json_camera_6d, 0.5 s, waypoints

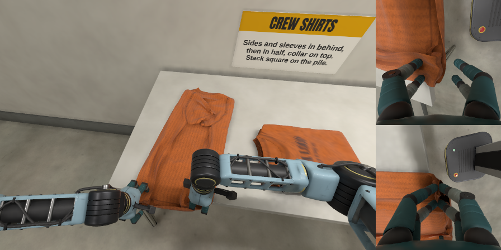R 40 243 551, 0 66 75, -28 72 -64, 0, tips 18 -8 131, 19 7 132, -19 5 131, -19 -8 131. L -168 256 584, 8 35 93, -21 92 -33, 57, tips 18 36 131, 19 -37 131, -19 -36 131, -19 36 131. Base. Head 6 49. Camera 1414, 0 -66 -75
{"right": {"position": [0.040, 0.243, 0.551], "rotation": [0.961, 0.205, -0.185, -0.276, 0.720, -0.636], "gripper": 0.000, "thumb": [0.018, -0.008, 0.131], "index": [0.019, 0.007, 0.132], "middle": [-0.019, 0.005, 0.131], "ring": [-0.019, -0.008, 0.131]}, "left": {"position": [-0.168, 0.256, 0.584], "rotation": [0.974, 0.173, -0.147, -0.213, 0.921, -0.326], "gripper": 0.057, "thumb": [0.018, 0.036, 0.131], "index": [0.019, -0.037, 0.131], "middle": [-0.019, -0.036, 0.131], "ring": [-0.019, 0.036, 0.131]}, "base": [0.000, 0.000, 0.000], "head": [0.101, 0.850]}

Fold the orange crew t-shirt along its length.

{"right": {"position": [0.040, 0.243, 0.552], "rotation": [0.961, 0.205, -0.185, -0.276, 0.720, -0.637], "gripper": 0.000, "thumb": [0.019, 0.015, 0.119], "index": [0.019, -0.024, 0.110], "middle": [-0.019, -0.026, 0.110], "ring": [-0.019, 0.022, 0.111]}, "left": {"position": [-0.167, 0.251, 0.586], "rotation": [0.974, 0.174, -0.147, -0.214, 0.920, -0.329], "gripper": 0.042, "thumb": [0.018, 0.027, 0.131], "index": [0.019, -0.030, 0.131], "middle": [-0.019, -0.028, 0.131], "ring": [-0.019, 0.028, 0.131]}, "base": [0.000, 0.000, 0.000], "head": [0.101, 0.851]}
